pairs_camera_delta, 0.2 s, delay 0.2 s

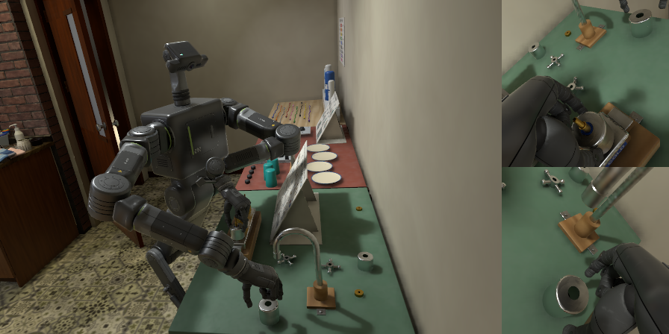R 37 357 937, 12 93 36, 97 -18 14, 46, tips 15 5 124, 15 88 125, 6 44 74, -10 40 66, -21 39 59. L -49 210 1216, 0 98 21, -84 -11 54, 27, tips 14 -18 124, 15 -75 125, 7 -45 63, -10 -43 56, -22 -42 51. Base. Camera 747, -11 -92 -36

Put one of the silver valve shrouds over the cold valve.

R: position x=+0 y=+0 z=+0 rotation rx=+0.0 ry=-0.1 rz=-0.1 grip=+1 thumb thumb_x=+0 thumb_y=+0 thumb_z=+0 index index_x=+0 index_y=+0 index_z=+0 middle middle_x=+0 middle_y=+0 middle_z=+0 ring ring_x=+0 ring_y=+0 ring_z=-1 little little_x=+0 little_y=+0 little_z=+0 | L: position x=+1 y=+7 z=+2 rotation rx=-0.1 ry=+0.0 rz=-0.1 grip=-15 thumb thumb_x=+1 thumb_y=-18 thumb_z=-4 index index_x=+2 index_y=+19 index_z=-4 middle middle_x=+0 middle_y=+0 middle_z=+0 ring ring_x=+0 ring_y=+0 ring_z=+0 little little_x=+0 little_y=+0 little_z=+0 | base forward=+0 left=+0 turn_left=+0.0
